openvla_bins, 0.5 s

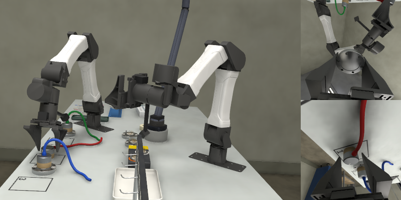R -342 162 1073, -7 99 -15, 100 7 -4, 60. L -111 0 1022, -79 -20 58, -61 12 -79, 69. Camera 424, 8 -98 -19

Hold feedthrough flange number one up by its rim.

128 58 122 107 139 112 255 128 128 128 128 128 128 201
